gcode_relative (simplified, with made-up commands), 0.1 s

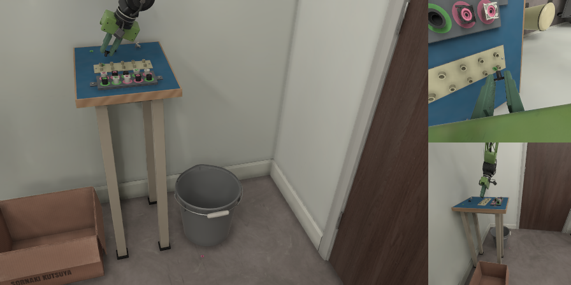R 901 46 851, -20 47 -86, -70 54 46, 19. Camera -45 -848 1401, 73 37 -58, 47 -88 4

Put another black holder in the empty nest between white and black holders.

G91 G1 X-3.0 Y-8.6 Z0.6 A3.2 B-2.1 C-1.2 S14.0
